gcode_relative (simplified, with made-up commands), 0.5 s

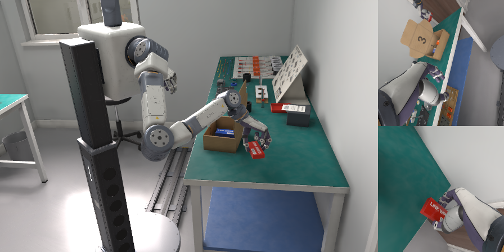R 309 -525 131, -12 -16 -98, 83 -56 -1, 40, tips 14 15 124, 24 70 125, 7 70 125, -10 43 56, -22 42 51. L 410 174 167, 25 0 -97, 1 100 0, 36, tips 15 -21 125, 24 -72 126, 6 -73 126, -10 -40 67, -22 -39 60. Base. Camera -537 -1214 764, 55 71 -44, 78 -63 -6

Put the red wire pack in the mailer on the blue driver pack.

T1 G91 G1 X-15.2 Y4.4 Z1.2 A0.0 B0.0 C0.0 S25.1
T1 M100 (thumb) 1.2 -4.9 1.8
T1 M100 (index) 0.4 1.9 0.0
T1 M100 (middle) -0.6 2.7 1.6
T2 G91 G1 X0.0 Y0.0 Z0.0 A0.0 B0.0 C0.0 S36.4
